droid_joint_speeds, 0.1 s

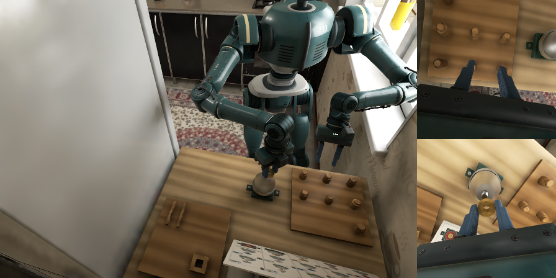R joints 71 35 -67 85 -107 100 -159, 528 -194 144, 1 0 -100, -40 92 0, 31. L joints 69 25 -80 107 -131 80 56, 490 16 125, 44 -19 -88, -40 -91 -1, 43. Torso joints 436. Base. Camera 987 -394 820, -68 0 -73, 6 100 -6

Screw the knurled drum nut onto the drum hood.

[-0.02, 0.04, 0.00, 0.06, 0.04, 0.03, 0.01, 0.81, 0.00, 0.00, 0.00, 0.00, 0.00, 0.00, 0.00, 0.61, 0.000, 0.000, 0.000, 0.00]
